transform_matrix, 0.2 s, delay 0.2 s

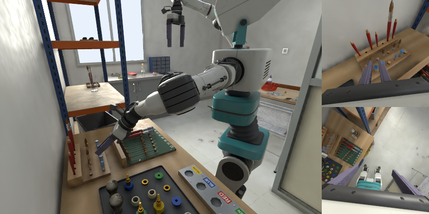R 440 -27 1338, 0 0 -100, 0 -100 0, 128. L 442 570 901, 54 46 -70, 65 -76 0, 23. Base. Camera -148 869 1316, 59 -73 -34, -78 -62 -2
right matrix: 1.000 0.000 0.000 0.440 0.000 -1.000 0.001 -0.027 0.000 -0.001 -1.000 1.338; gripper: 0.128
left matrix: 0.535 0.650 0.540 0.442 0.459 -0.760 0.460 0.570 0.709 0.002 -0.705 0.901; gripper: 0.023
base: 0.000 0.000 0.000

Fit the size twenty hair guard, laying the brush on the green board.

right matrix: 1.000 0.000 0.000 0.440 0.000 -1.000 0.001 -0.028 0.000 -0.001 -1.000 1.338
left matrix: 0.537 0.650 0.538 0.442 0.460 -0.760 0.459 0.570 0.707 0.001 -0.707 0.896
